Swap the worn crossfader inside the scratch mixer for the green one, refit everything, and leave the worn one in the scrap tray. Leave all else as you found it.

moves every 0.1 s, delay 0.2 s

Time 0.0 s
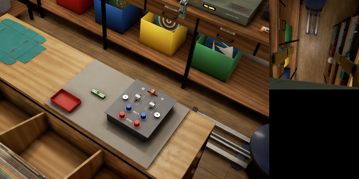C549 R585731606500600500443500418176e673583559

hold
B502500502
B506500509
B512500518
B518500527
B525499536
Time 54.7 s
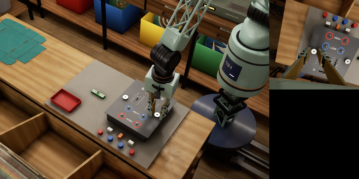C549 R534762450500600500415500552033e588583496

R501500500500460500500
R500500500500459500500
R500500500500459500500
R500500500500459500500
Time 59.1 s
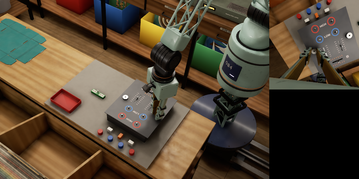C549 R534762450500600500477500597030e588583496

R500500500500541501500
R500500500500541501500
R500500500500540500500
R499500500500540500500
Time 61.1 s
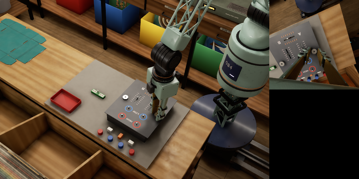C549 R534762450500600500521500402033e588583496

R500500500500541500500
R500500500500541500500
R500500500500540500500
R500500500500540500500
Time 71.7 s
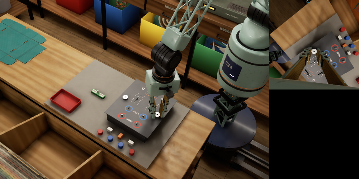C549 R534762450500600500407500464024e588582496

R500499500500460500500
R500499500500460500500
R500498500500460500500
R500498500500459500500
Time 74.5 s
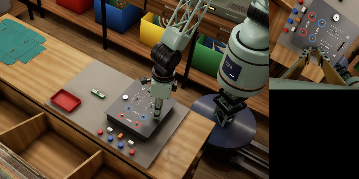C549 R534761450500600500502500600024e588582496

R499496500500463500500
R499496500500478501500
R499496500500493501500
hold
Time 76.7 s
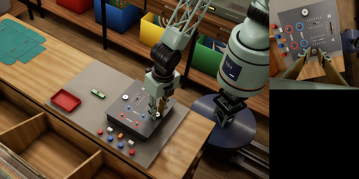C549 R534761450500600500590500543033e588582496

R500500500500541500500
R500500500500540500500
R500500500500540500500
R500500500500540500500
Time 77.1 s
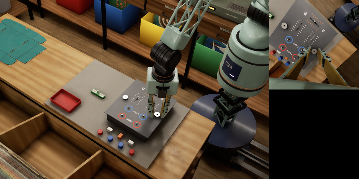C549 R534761450500600500599500483033e588582496

R500500500501540500500
R500500500501540500500
R500500500500540500500
R500501500500541500500
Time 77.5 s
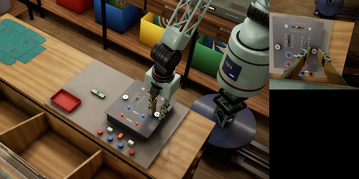C549 R534761450500600500571500430033e588582496

R500500500500541500500
R500500500500540500500
R500500500500540500500
R500501500500540500500
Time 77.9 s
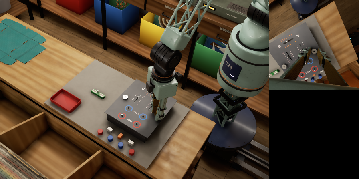C549 R534761450500600500510500400033e588582496

R500501500500540500500
R500500500500541501500
R500500500500541500500
R500500500500530500467
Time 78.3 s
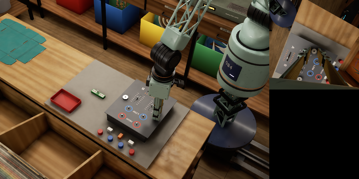C549 R534761450500600500457500410033e588582496

R499500500500499500500
R500499500500471500500
R500500500500460500500
R500499500500459500500
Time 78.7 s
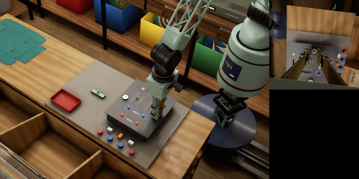C549 R534761450500600500453500412025e588582496

R500499500500460500500
R500499500500459500500
R500499500500459500500
R500499500500460500500
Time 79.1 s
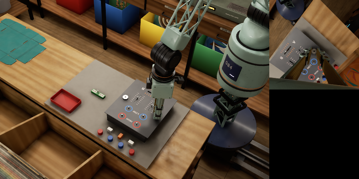C549 R534761450500600500513500401024e588582496

R500499500500460500500
R500499500500460500500
R500499500500460500500
R500499501500459500500
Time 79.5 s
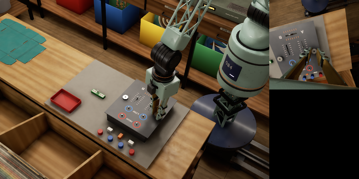C549 R534761449500600500573500431024e588582496

R500498501500459500500
R500498501500460500500
R500498501500460500500
R500498501500460500500
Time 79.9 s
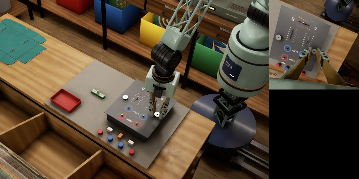C549 R534761449500600500599500486024e588582496

R500498501500460500500
R500498501500459500500
R499498501500459500500
R499498501500460500500
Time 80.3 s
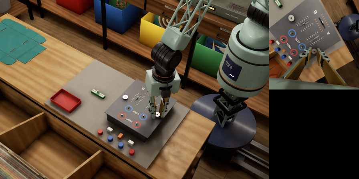C549 R534761449500600500589500546024e588582496

R499498501500460500500
R499498500501459500500
R499498500501460500500
R500499500500460500500
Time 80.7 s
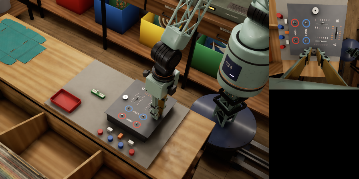C549 R534761449500600500546500589024e588582496

R501500501500460500500
R500500500500460500500
R500500500500460500500
R500499500500460500500
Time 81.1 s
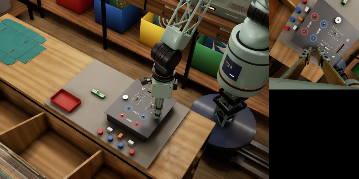C549 R534761450500600500495500600024e589582496

R500500500500470500500
R500500500500486500500
hold
hold
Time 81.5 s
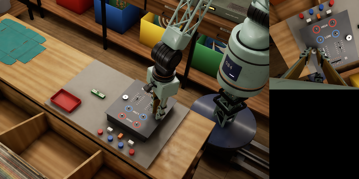C549 R534761450500600500454499589024e589582496

R499486496500503500500
R497474489500508500500
R494477472500518500500
R490491454500528499500
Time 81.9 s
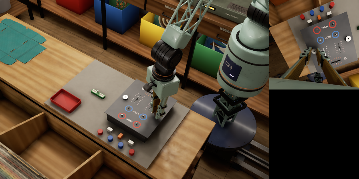C549 R534755448500600500459500591024e591580497

R488500445501533499500
R488501445500534501500
R488507446498533502500
R489515449497531502500
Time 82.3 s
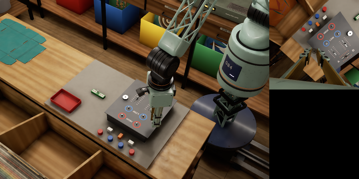C549 R529752427501600503503497600024e590588486

R491529458497525501500
R493541469498519501500
R496546483498511501500
R499543493
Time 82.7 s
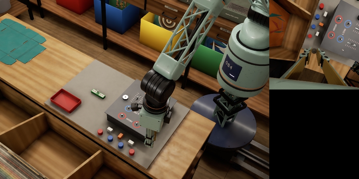C549 R524766408501600502542497591024e585602473

R500530499
R500518500
R501507501
hold
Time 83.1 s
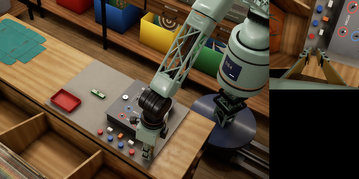C549 R524777407501600501543499590024e581609469

hold
hold
R500501499500500500512
hold
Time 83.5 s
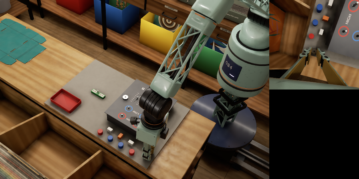C549 R524777407500600500543499590024e581609469

hold
hold
hold
hold
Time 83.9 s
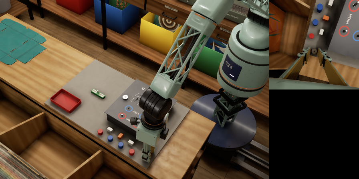C549 R524777407500600500543500590036e581610469

R500497500
R500485501
R499470502500502500504
R497457506500510500500
R495455511500519500500
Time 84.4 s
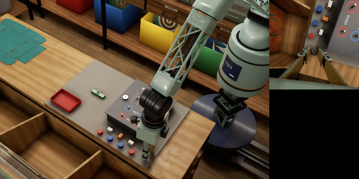C549 R524768408500600500546500589036e583606471

R493466518500528500500
R491482523501534499500
R490495524501537499500
R490499524501538499500
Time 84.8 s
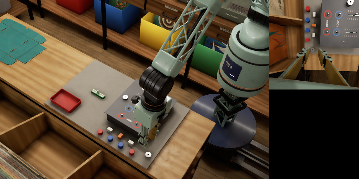C549 R521756415500600499575501566040e585596480

R490499524501538500500
R489501524501538500500
R491501524501538500500
R490500525501538500500
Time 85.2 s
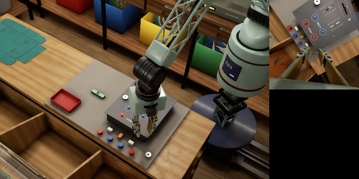C549 R517756425500600500599500514040e583594485

R491500524501538500500
R490500524500538500500
R490499524500538500500
R490500524501537500500
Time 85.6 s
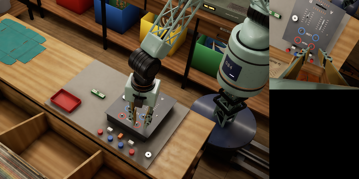C549 R513756437500600499587499451040e580591491

R491500524501537500500
R491500524501538500500
R490500525501538500500
R490500523501537500500
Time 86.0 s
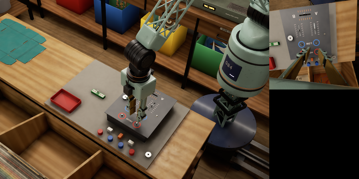C549 R509756446500600499553499415040e578589497

R491500521501538500500
R492499520501538500500
R492500519501538500500
R492500519501538500500
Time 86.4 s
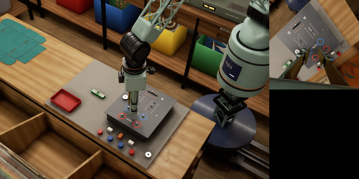C549 R505756456501600500498500400040e575588503

R492500519501537501500
R493500518501537501500
R493500519500538500500
R492500519500538500500
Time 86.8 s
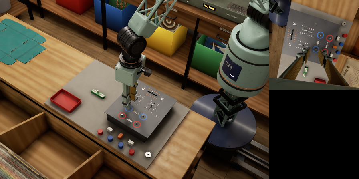C549 R502756464500600500444500417040e573587507

R492500519501538500500
R493501518501536500500
R495504514501528500500
R496506510500519500500
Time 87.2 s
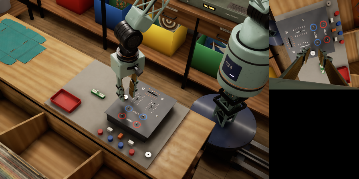C549 R499756473500600500406500465040e571587512

R498505505500510500500
hold
R500500499501500501500
hold
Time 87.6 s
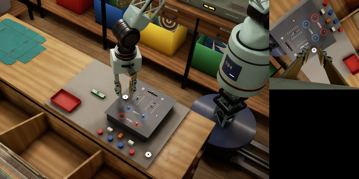C549 R498758475501600500402500478040e570588513

hold
R500509500
R500516500
R500513500500500500460
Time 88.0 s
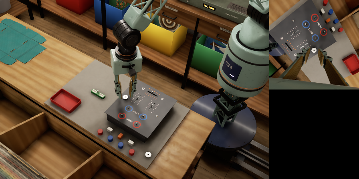C549 R498760475500600500403500478040e569588512

hold
R500499500
hold
hold
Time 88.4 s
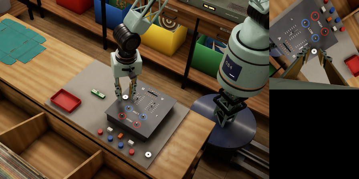C549 R498762475500600500403500478027e568590512

hold
hold
hold
R500500500500491500500
R500500500500475500500
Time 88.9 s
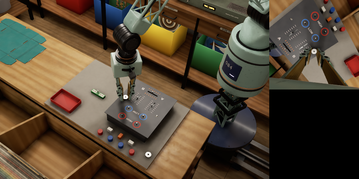C549 R498762475500600500403500478024e568590512

R500500500500463500500
R500500500500460500500
R500500500500460500500
R500500500500460500500
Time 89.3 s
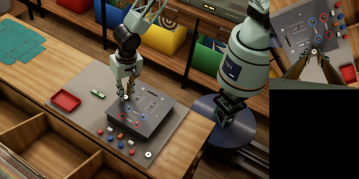C549 R498762475500600500419500441024e568590512

R500500500500460499500
R500500500500460499500
R500500500500459500500
R500500500500459501500
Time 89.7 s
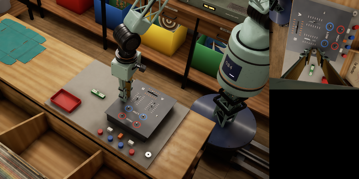C549 R498762475500600500467500406024e568590512

R500500500500460500500
R500500500500460500500
R500500500500460500500
R500500500500460500500
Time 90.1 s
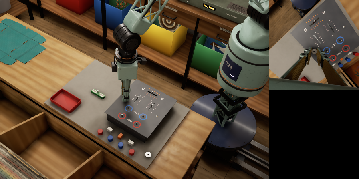C549 R498762475500600500535500406024e568590512

R500500500500460500500
R500500500500460500500
R500500500500460500500
R500500500500460500500
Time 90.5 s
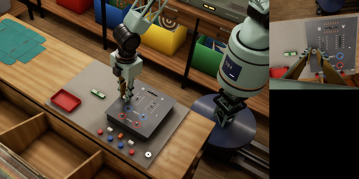C549 R498762475500600500582500443024e568590512

R500500500500460500500
R500500500500460500500
R500500500500460500500
R500500500500460500500
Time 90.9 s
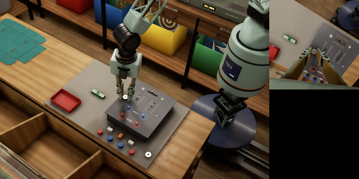C549 R498762475500600500600500492024e568590512

R500500500500460500500
R500500500500460500500
R500500500500460500500
R500500500500460500500
